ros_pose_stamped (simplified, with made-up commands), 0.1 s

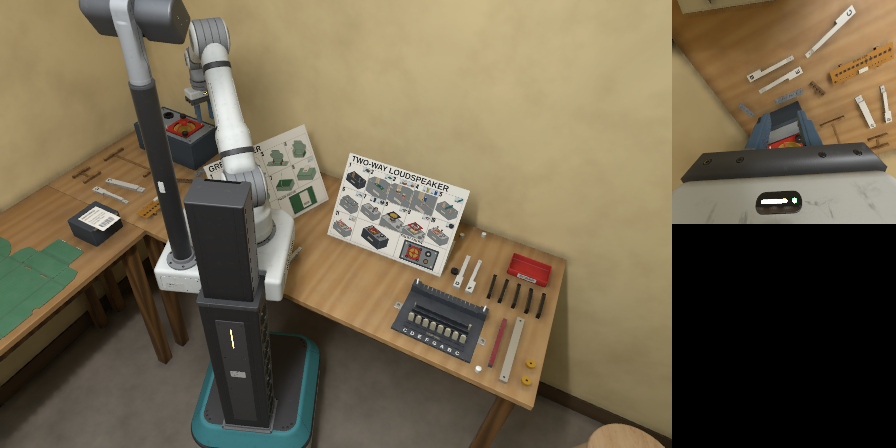R 570 263 1063, 0 0 -100, -72 70 1, 38. Base. Camera -963 -294 2012, 73 3 -68, 8 -100 5
pose: {position: {x: 0.5704, y: 0.2631, z: 1.0632}, orientation: {x: 0.388, y: -0.921, z: -0.003, w: 0.000}}
gripper: {position: 0.0379}
base: {forward: 0.0000, left: 0.0000, turn_left: 0.000}

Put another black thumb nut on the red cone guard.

pose: {position: {x: 0.5431, y: 0.2161, z: 1.0832}, orientation: {x: 0.388, y: -0.922, z: -0.002, w: 0.003}}
base: {forward: -0.0001, left: 0.0000, turn_left: 0.000}
